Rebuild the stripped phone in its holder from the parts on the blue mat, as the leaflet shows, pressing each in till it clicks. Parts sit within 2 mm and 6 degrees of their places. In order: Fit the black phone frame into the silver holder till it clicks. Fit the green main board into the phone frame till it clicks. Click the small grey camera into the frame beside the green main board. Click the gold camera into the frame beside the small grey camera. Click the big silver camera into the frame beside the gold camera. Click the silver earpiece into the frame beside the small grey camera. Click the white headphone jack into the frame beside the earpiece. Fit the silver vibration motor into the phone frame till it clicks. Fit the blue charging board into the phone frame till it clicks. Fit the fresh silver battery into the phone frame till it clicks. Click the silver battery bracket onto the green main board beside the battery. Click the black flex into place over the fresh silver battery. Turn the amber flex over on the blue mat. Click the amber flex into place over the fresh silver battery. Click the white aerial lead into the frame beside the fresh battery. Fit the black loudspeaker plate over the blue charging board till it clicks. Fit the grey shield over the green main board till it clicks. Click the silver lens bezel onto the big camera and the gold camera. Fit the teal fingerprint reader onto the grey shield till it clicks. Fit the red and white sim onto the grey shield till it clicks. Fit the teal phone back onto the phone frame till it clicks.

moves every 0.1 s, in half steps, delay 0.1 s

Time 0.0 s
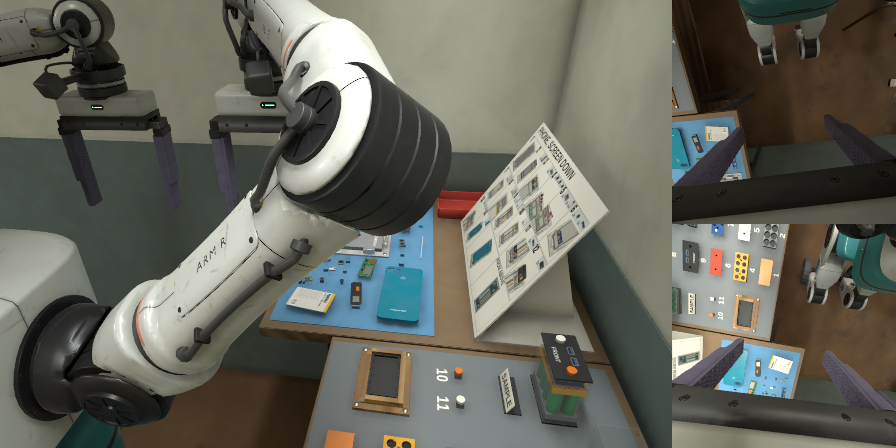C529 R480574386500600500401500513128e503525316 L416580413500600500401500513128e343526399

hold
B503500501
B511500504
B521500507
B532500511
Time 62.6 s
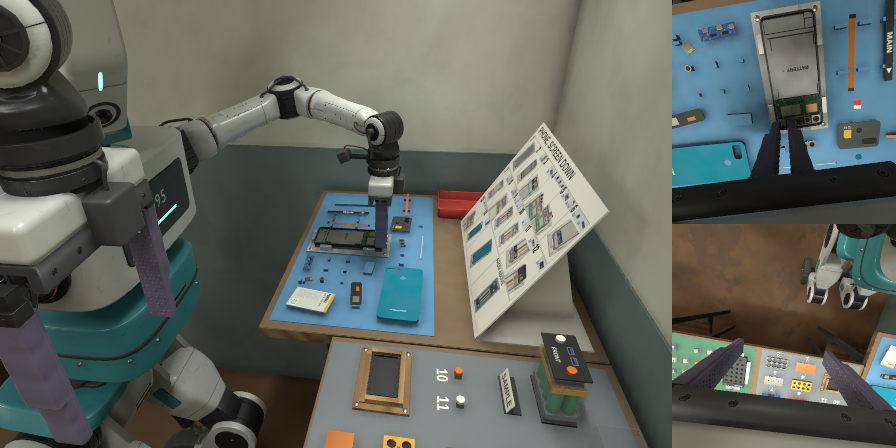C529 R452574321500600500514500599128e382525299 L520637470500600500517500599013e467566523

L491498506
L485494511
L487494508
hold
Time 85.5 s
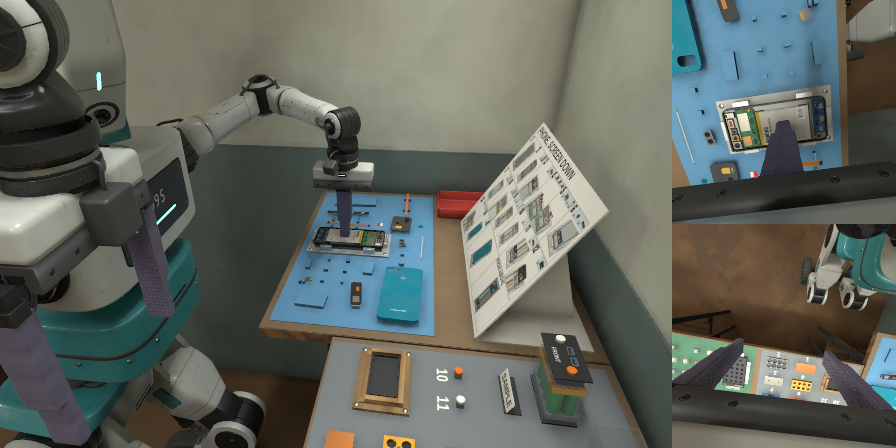C529 R451574321500600500514500599128e382525299 L500637481500600500401500517000e450568537

hold
hold
L499506502
L498490499499504502522
L491486481500518500500
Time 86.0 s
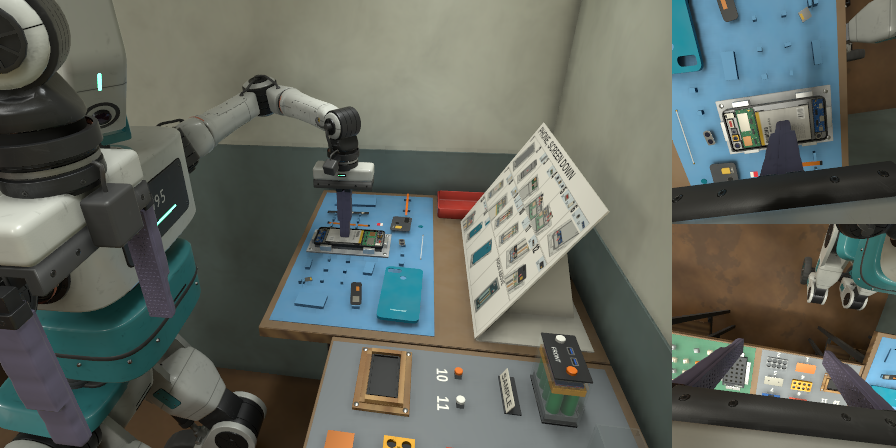C529 R452574321500600500514500599128e382525299 L500637481499600500402499518000e450568537

L481486462501534498500
L471492437500556500500e526482481
L462496419500574500500e537478472
L458500411500580500500e544474463
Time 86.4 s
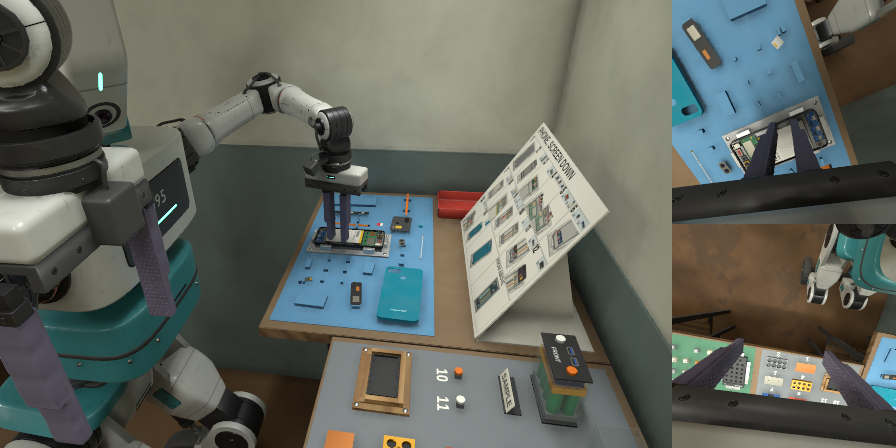C529 R452574322500600500514500599128e382524299 L493634469500600501417500555022e455564533

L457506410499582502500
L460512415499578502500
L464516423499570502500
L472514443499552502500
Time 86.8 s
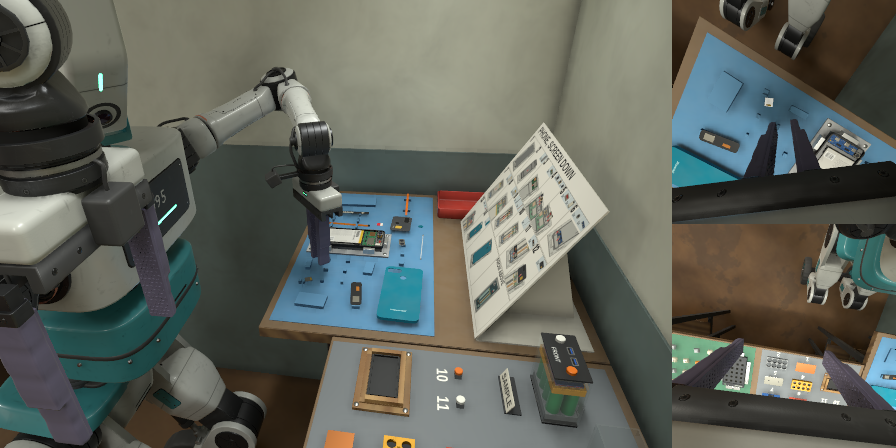C529 R452574321500600500514500599128e382525299 L485636452500600501456499590022e464561525

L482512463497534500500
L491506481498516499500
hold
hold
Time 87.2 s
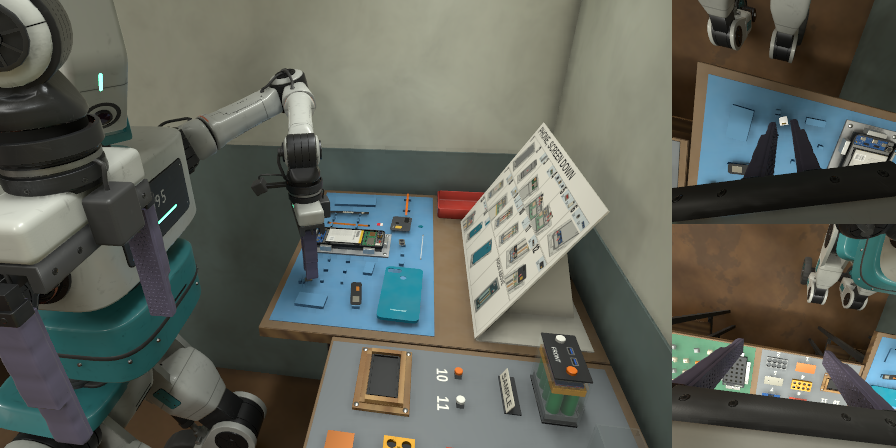C529 R452574321500600500514500599128e382525299 L481638445500600500477500597022e470561518

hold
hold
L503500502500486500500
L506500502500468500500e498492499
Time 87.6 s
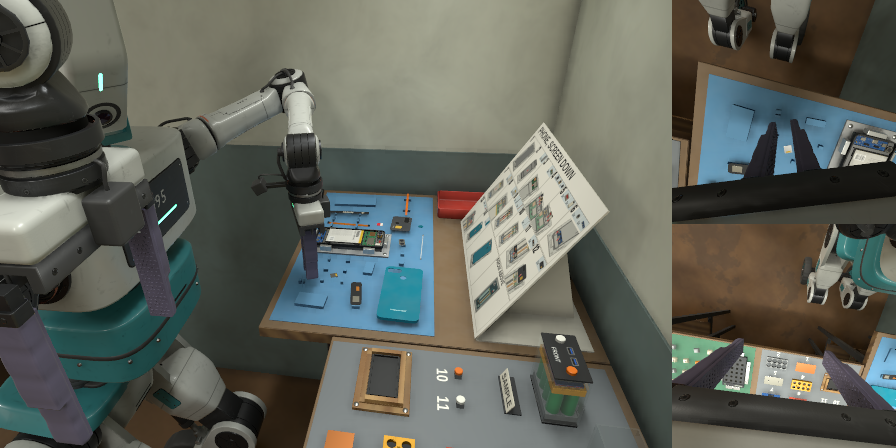C529 R452574321500600500514500599128e382525299 L481638445500600500476500597022e470561519

L508498503500450500500
L509498504500436500500
L511498505500428500500
L512500504500426500500e497492500
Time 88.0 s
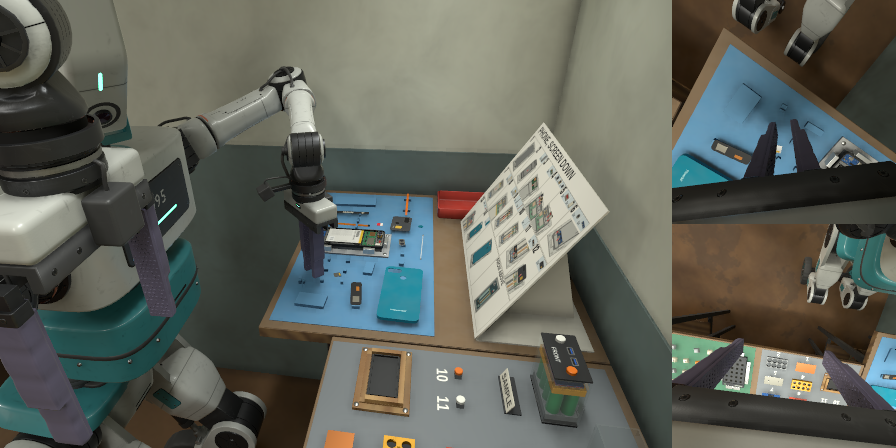C529 R452574321500600500514500599128e382525299 L484638446500600500433500574022e469560519

L512500504500428500500e497490500
L512500504500428500500e497492500
L512500504500428500500e498492499
L510502503500430500500
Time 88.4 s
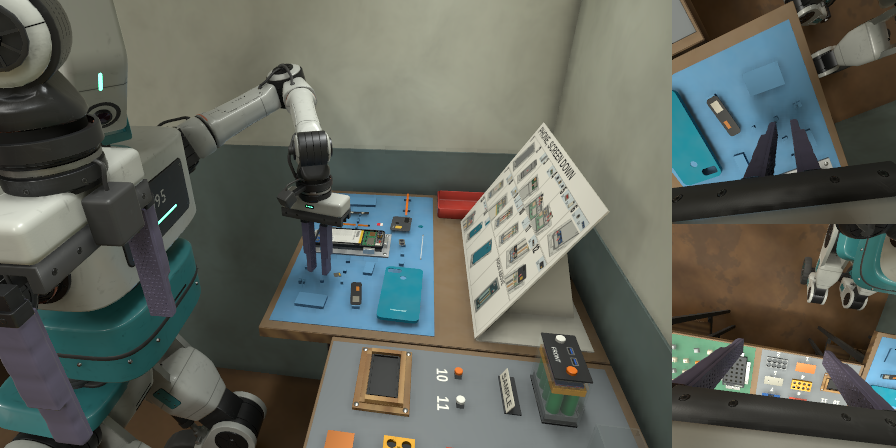C529 R452574321500600500514500599128e382525299 L486638447500600500404500528022e469558518

L509502504498432499500
L509502504500438500500
L508500503500454500500
L504502501500470500500
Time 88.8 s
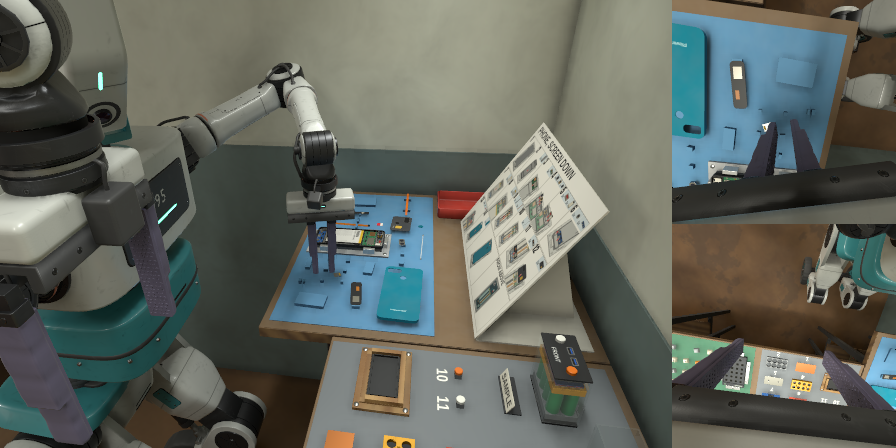C529 R452574322500600500514500599128e382525299 L488638447500600500401500486022e468558519

L502500501501484498500
hold
L500500500
hold
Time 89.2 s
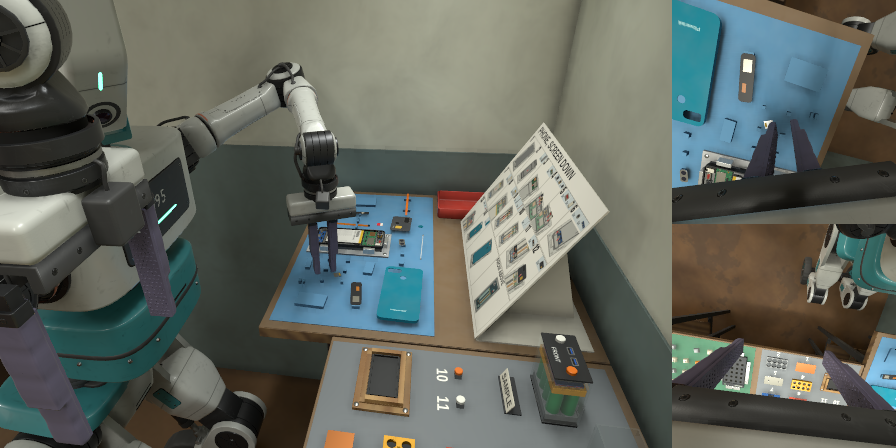C529 R452574321500600500514500599128e382525299 L489638447500600500403500476022e468557518

L500500500499498502500
L502500501499486502500
L504500501500472500500
L507498500501452498500e499486494
L510498500500436500500
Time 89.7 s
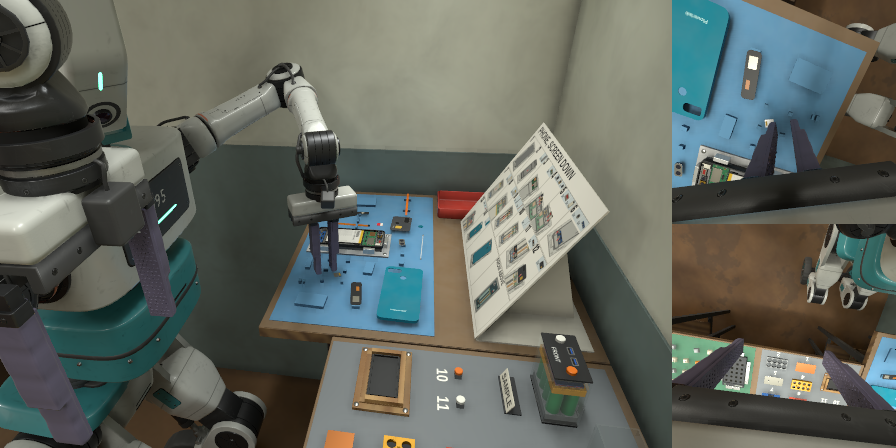C529 R452574321500600500514500599128e382525299 L489638448500600500406500465022e468557519

L512498501500430500500
L510500503500428500500
L510500503500428500500
L510500503500430500500e498488496
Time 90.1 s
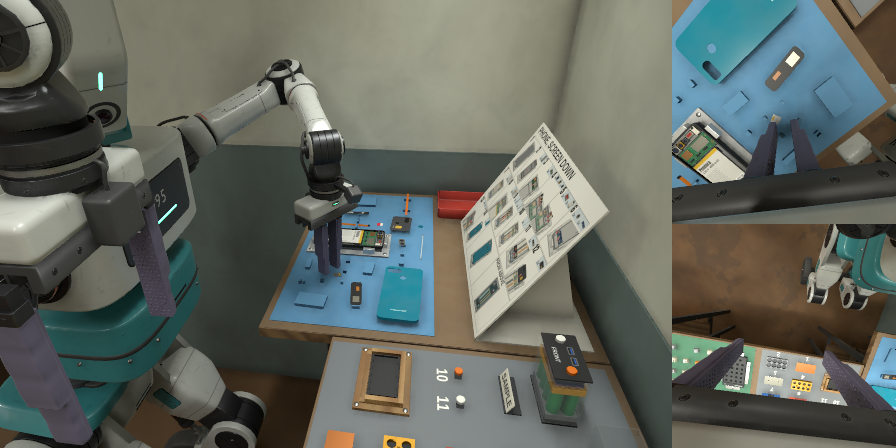C529 R452574321500600500514500599128e382525299 L491638448500600500441500419022e468555518

L510500503501430498500
L510500500501430498500
L510502500500432500500
L509502501498438499500
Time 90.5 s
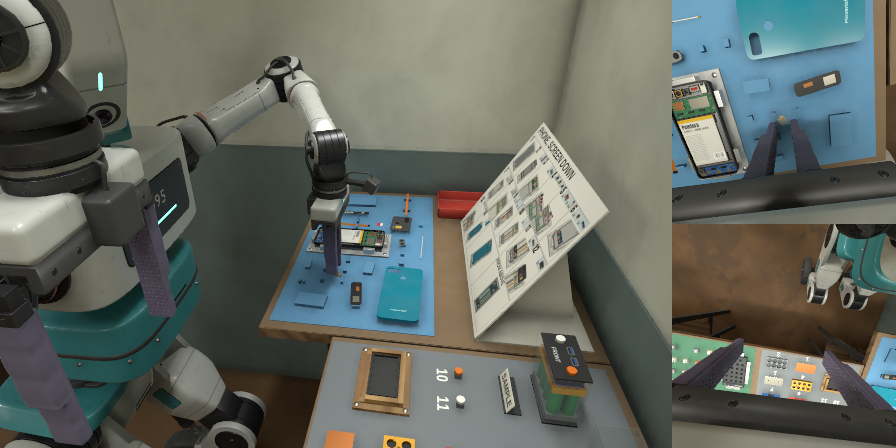C529 R452574321500600500514500599128e382525299 L493638448500600500485500401022e468554517

L506500502498454499500
L504500501500470500500
hold
L500500500500496500500
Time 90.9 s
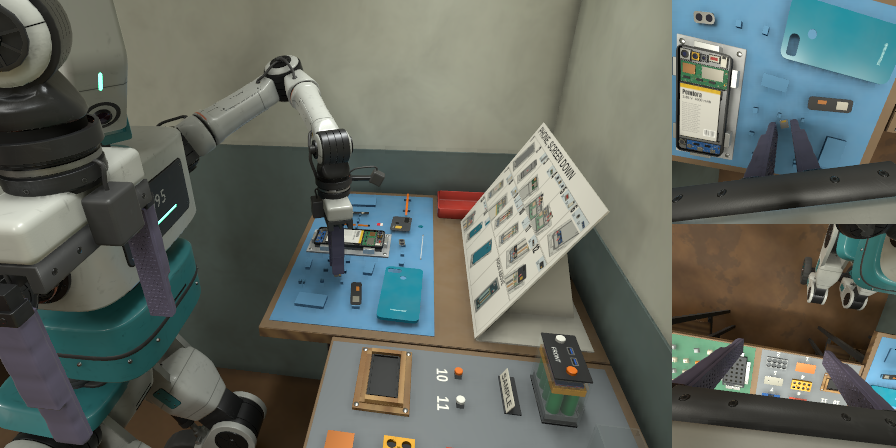C529 R452574322500600500514500599128e382525299 L495638448500600500521500402022e468553517

L499500502
hold
L500502500
L500510500
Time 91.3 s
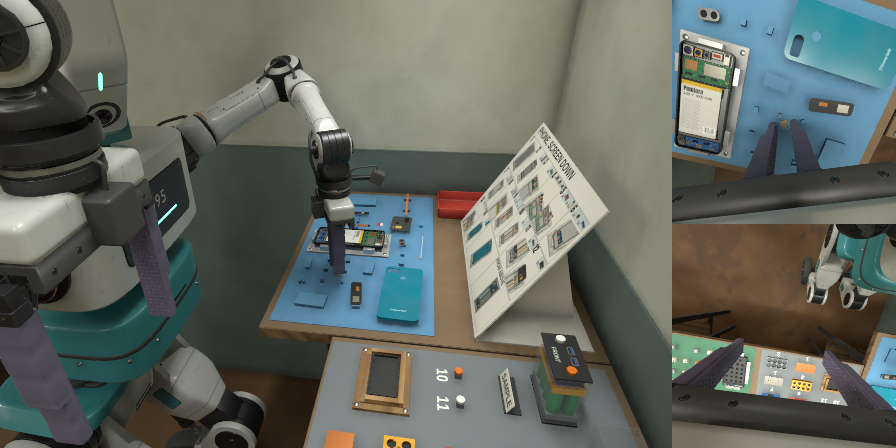C529 R452574321500600500514500599128e382525299 L495638448500600500523500403022e468553517

L498518499
L498518499
L500512500
L500508500
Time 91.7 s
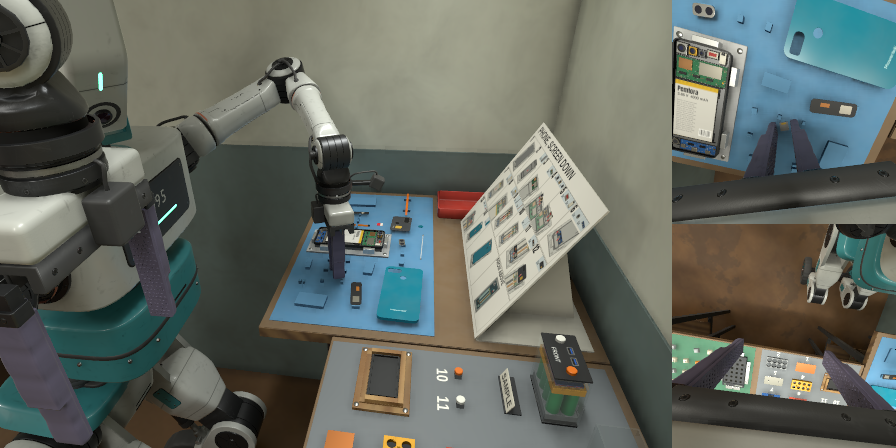C529 R452574321500600500514500599128e382525299 L495641448500600500523500403022e469554516

hold
L500502500
L500502500500500500497
Le500494497
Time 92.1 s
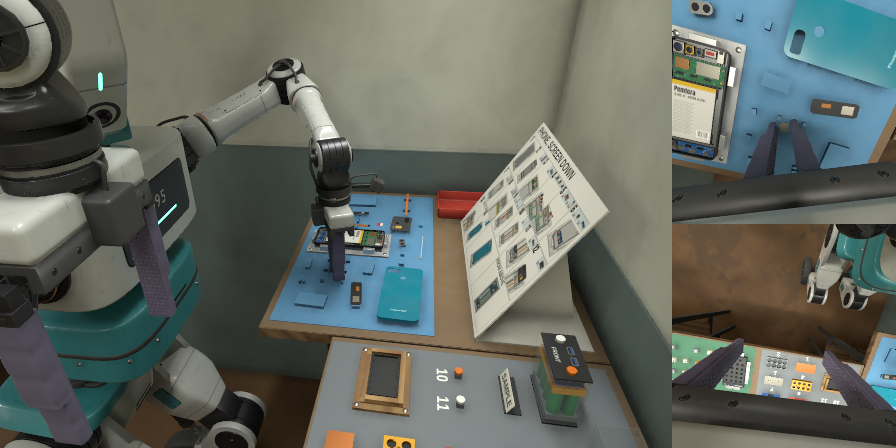C529 R452574321500600500514500599128e382525299 L495642448500600500523500403022e469555516

hold
L500502500500500500496
hold
L500502500500500500497
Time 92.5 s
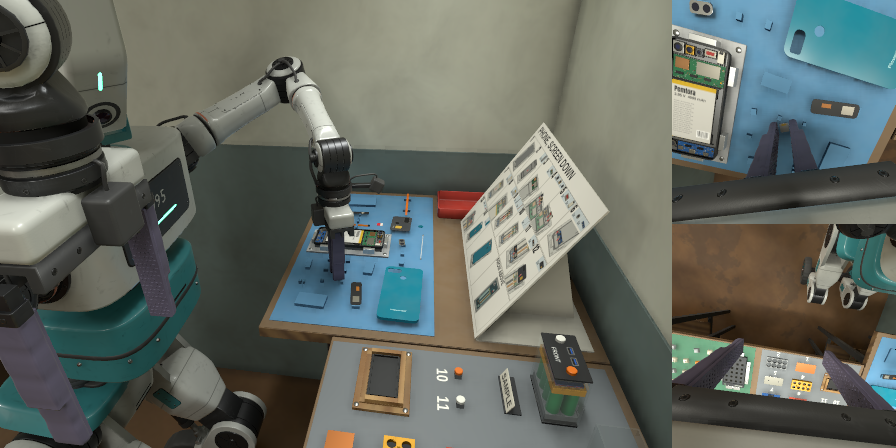C529 R452574321500600500514500599128e382525299 L495642448500600500523500403018e469554516

hold
L500502500500500500497
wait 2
L500500500
L500490500
L502480501
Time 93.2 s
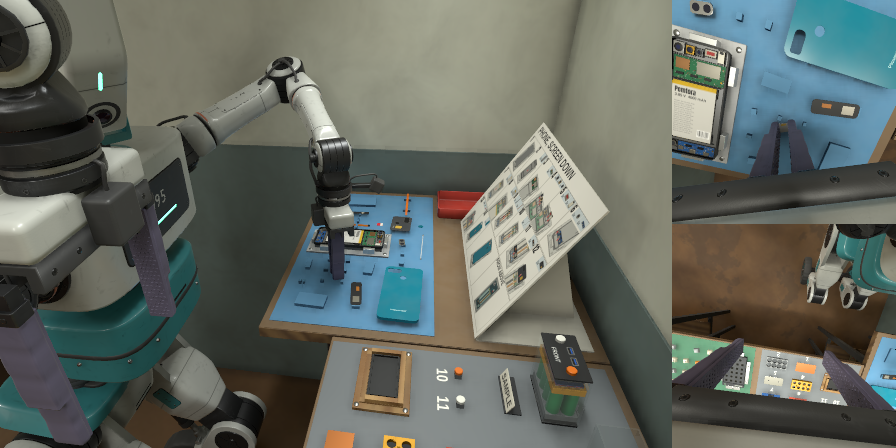C529 R452574321500600500514500599128e382525299 L495642448500600500523500403014e469554516

L507480517500506500500
L518482537500512500500
L527482561500520500500
L536482580500526500500
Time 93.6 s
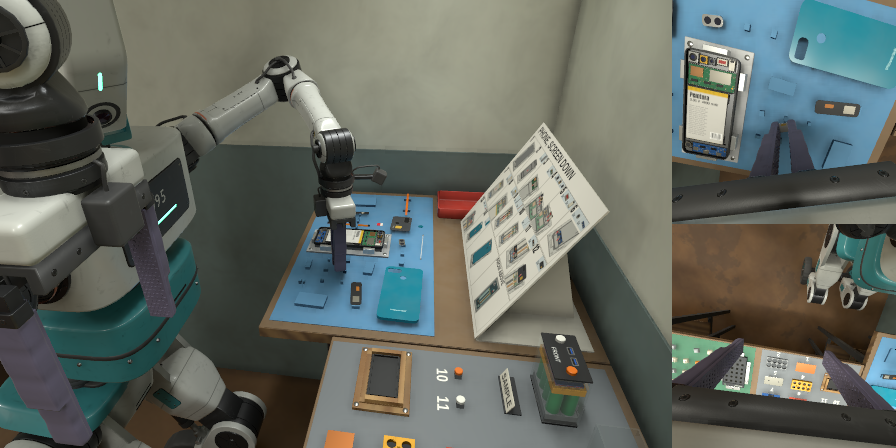C529 R452574321500600500514500599128e382525299 L498638454500600500516500401014e464555522

L540488588500528500500
L538492587502528501500e468516534
L536498583503526500500e470510528
L534502576501524498500
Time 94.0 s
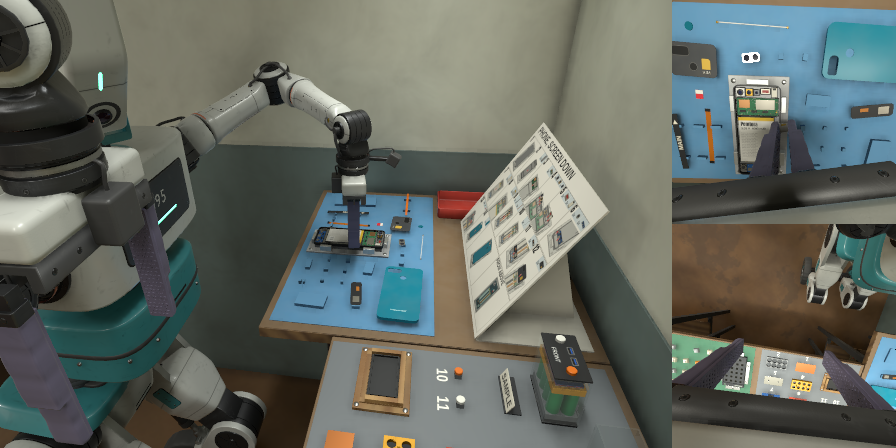C529 R452574322500600500514500599128e382525299 L505635471499600499498499400014e459558529

L525504558500518500500
L516504536502512501500
L508502516503506500500
L502502504501502498500
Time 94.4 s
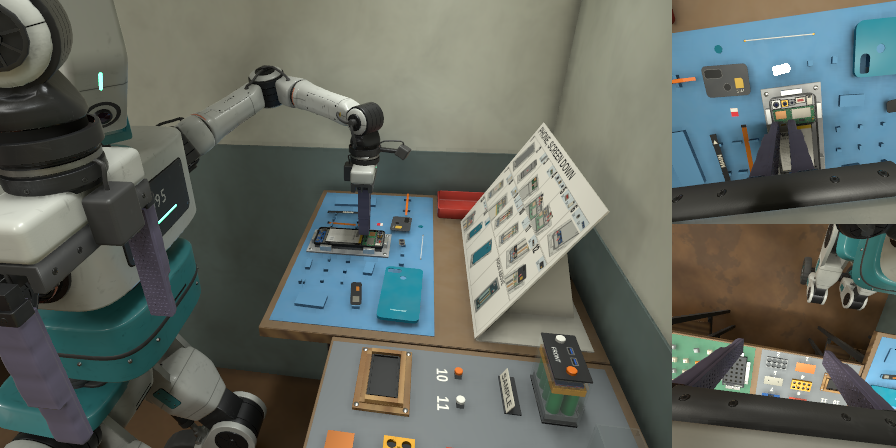C529 R452574322500600500514500599128e382525299 L512636484499600500483500401014e455561532

hold
L500500500
hold
L500502500
L500506500500500500505
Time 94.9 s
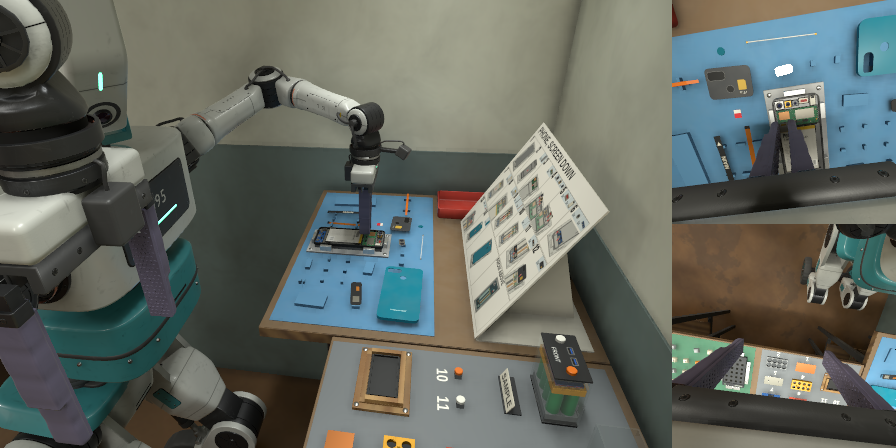C529 R452574321500600500514500599128e382525299 L512636484500600500483500401014e455561533

hold
hold
hold
hold
L500496500
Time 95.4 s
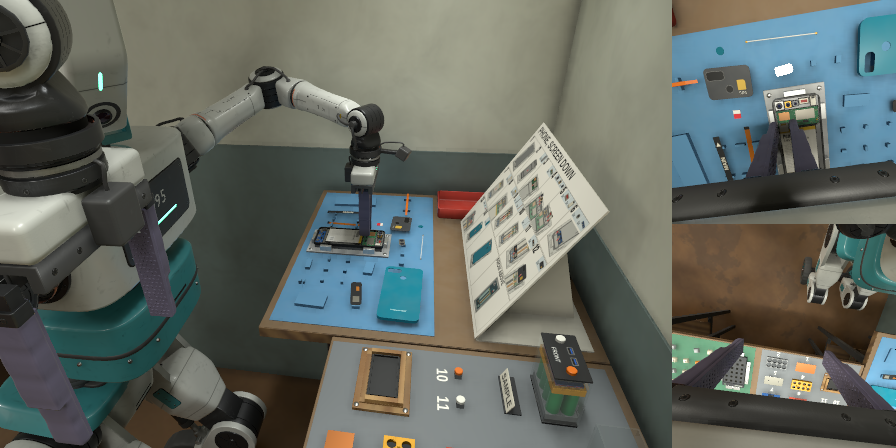C529 R452574321500600500514500599128e382525299 L512637484500600500483500401019e455562533

L500492500500500500497
hold
hold
hold
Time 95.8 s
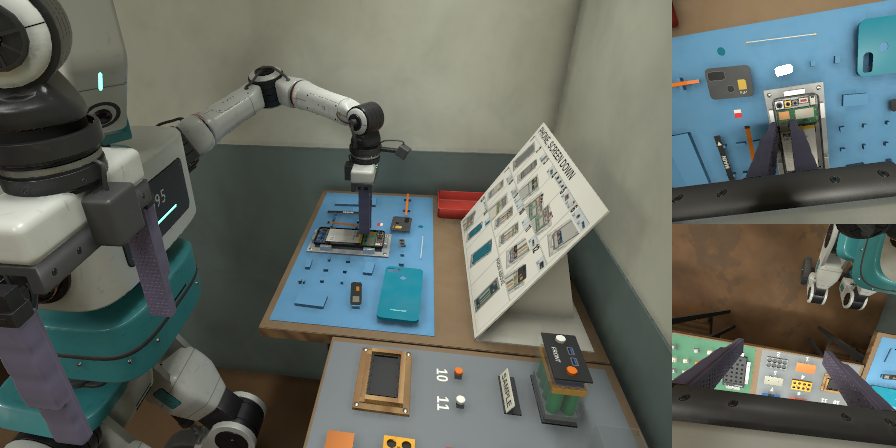C529 R452574321500600500514500599128e382525299 L512636484500600500483500401019e455561533

L500500500500500500497
hold
L500500500500500500497
hold
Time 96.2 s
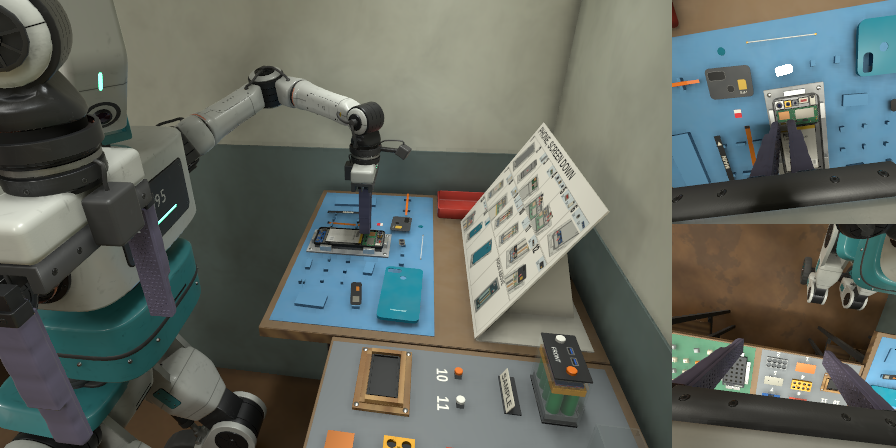C529 R452574321500600500514500599128e382525299 L512636484500600500483500401010e455561533

L500500500500500500497
hold
L500500500500500500497
hold
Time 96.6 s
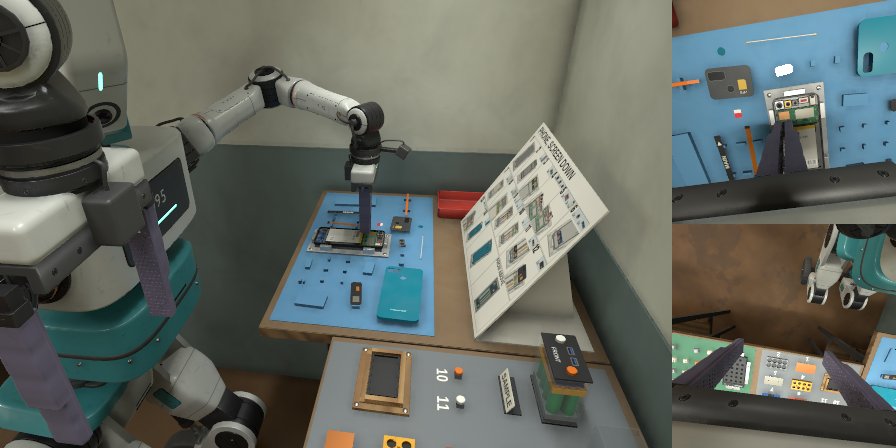C529 R452574321500600500514500599128e382525299 L512636484500600500483500401000e455561533

hold
L500506500
L500512500
L500514500
L500514500
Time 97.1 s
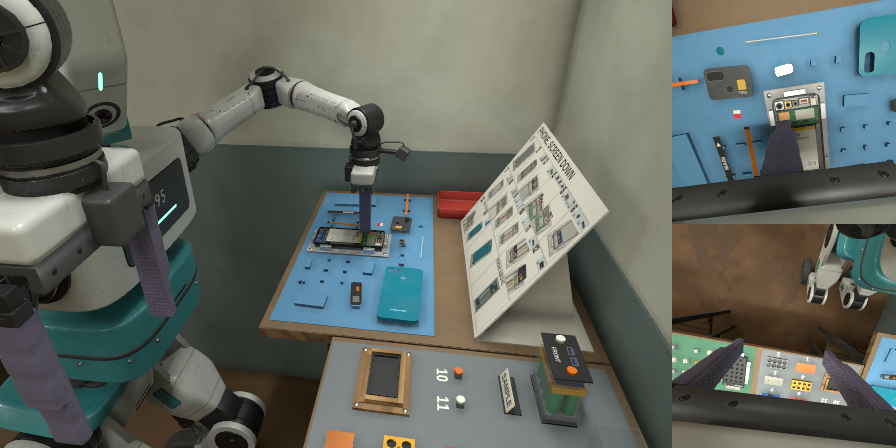C529 R452574321500600500514500599128e382525299 L512637484500600500483500401000e455562533

L500514500
hold
hold
L500502500
L500490503500500500531
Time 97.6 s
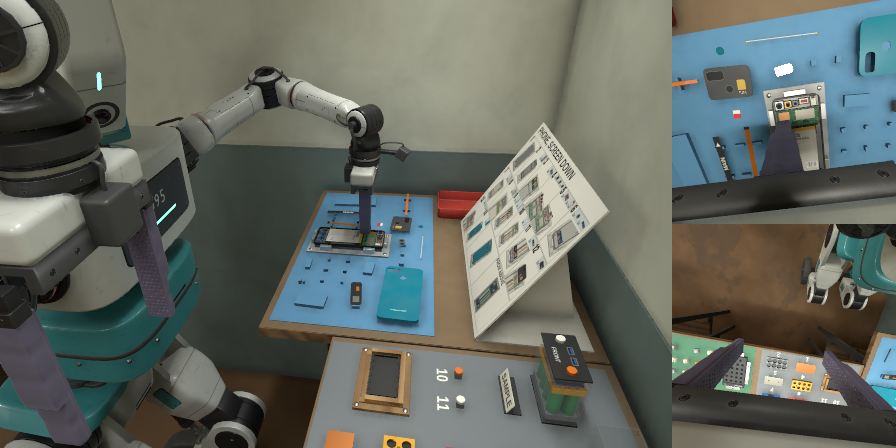C529 R452574321500600500514500599128e382525299 L512637484500600500483500401000e455562533

L496486516
L487488532
L481492553500498500500
L479494571
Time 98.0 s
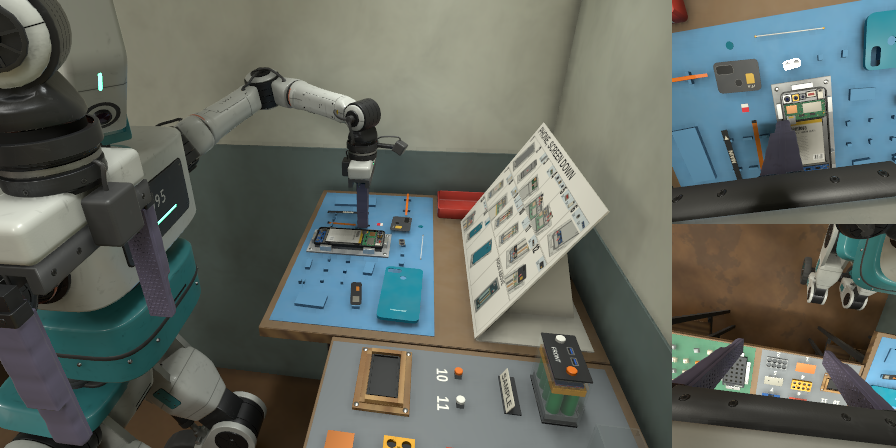C529 R452574321500600500514500599128e382525299 L510635489500600500483500401000e452563535

L476498578500496500500
L474504577
L473510575502498501500
L478512568502498501500
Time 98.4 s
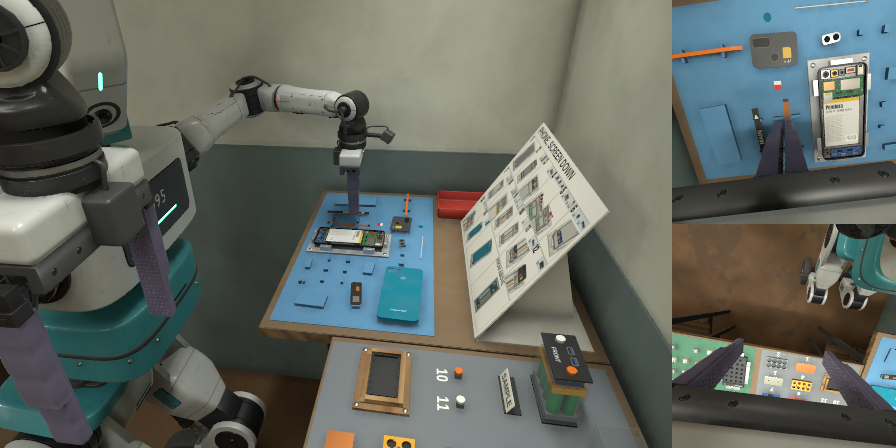C529 R452574321500600500514500599128e382525299 L504635508500600500486500401026e438571544

L485510551
L491508533
L494504515
hold
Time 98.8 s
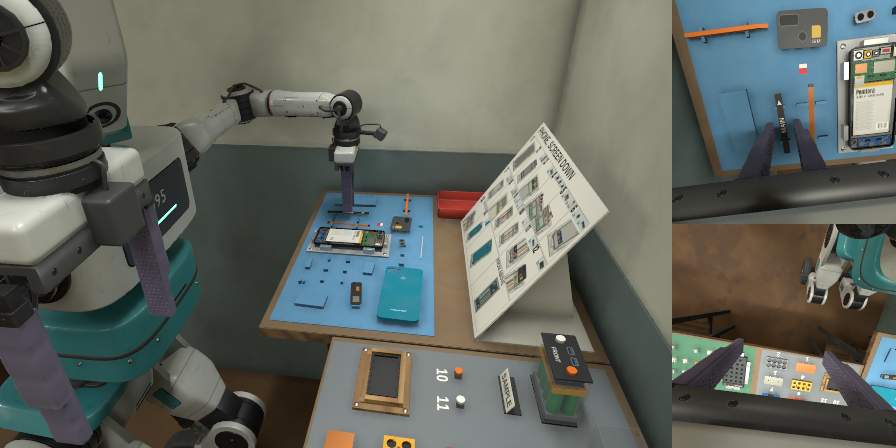C529 R452574321500600500514500599128e382525299 L502637516500600500486500401031e433575546

L500500500
hold
L500502500
L500510500
L500520500
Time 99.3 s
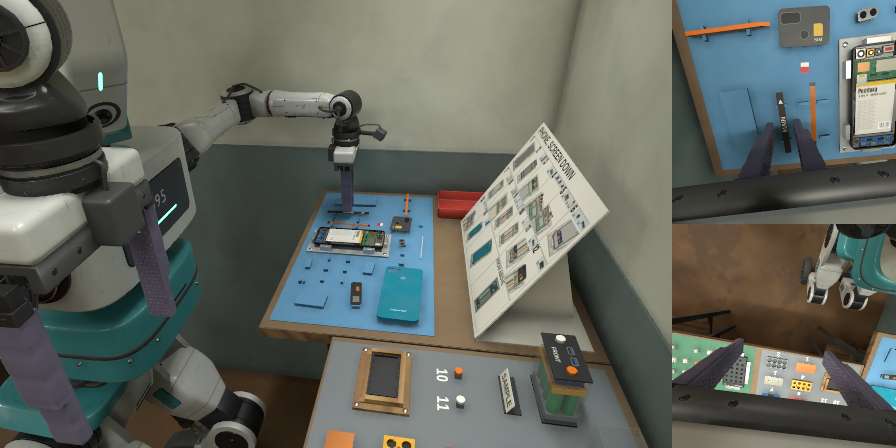C529 R452574321500600500514500599128e382525299 L502638516500600500486500401031e433575546

L500520500
L500514500
hold
hold
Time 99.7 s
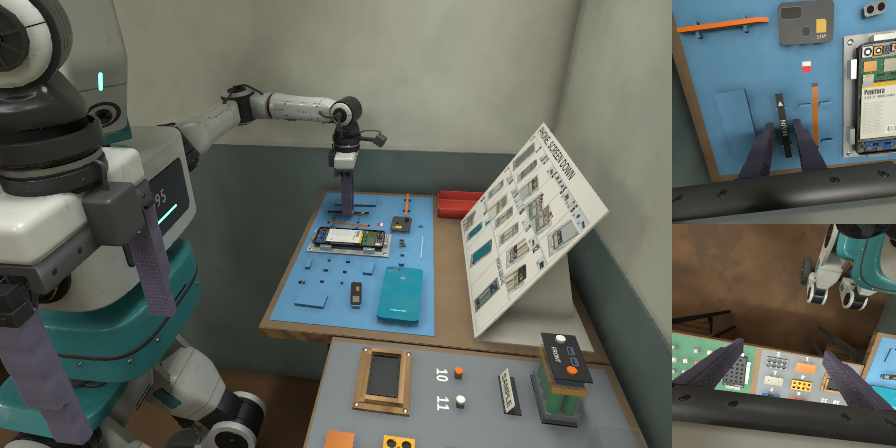C529 R452574321500600500514500599128e382525299 L502641517500600500486500401031e433576546

L500500500500500500478
hold
hold
hold
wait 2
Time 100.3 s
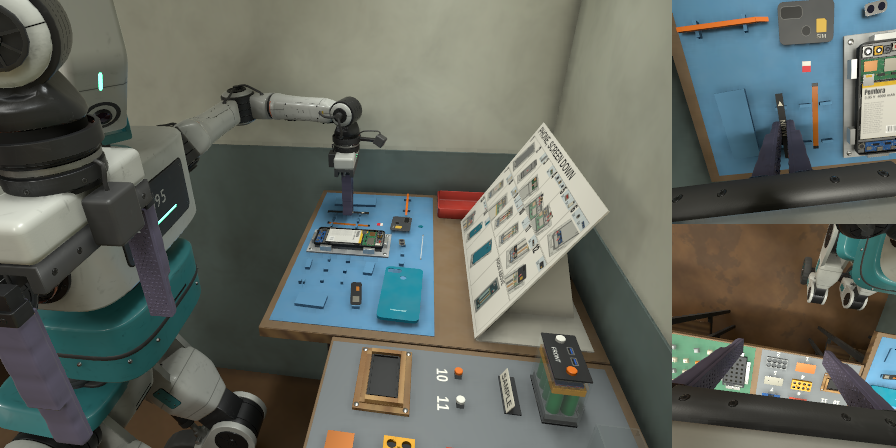C529 R452574321500600500514500599128e382525299 L502641517500600500486500401010e433576546

L500498500
L500490500
L500482497
L500482483
L500486463
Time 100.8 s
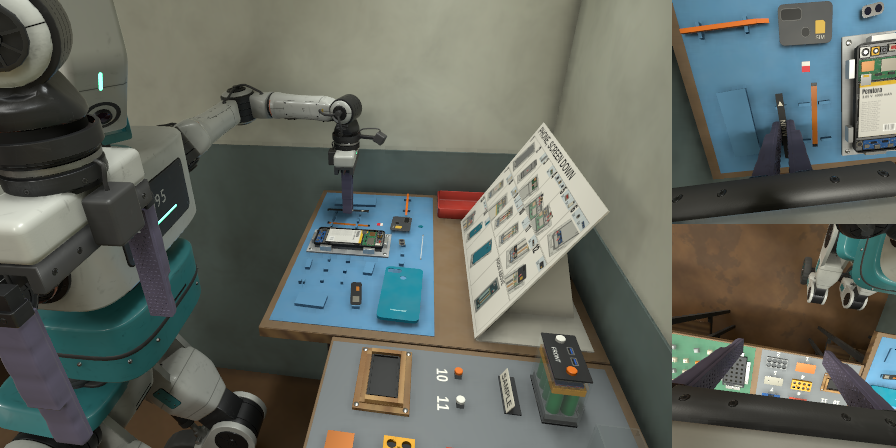C529 R452574321500600500514500599128e382525299 L502639516500600500486500401010e433575546

L498488442500502500500
L496486423
L495490415500502500500
L495494415500504500500
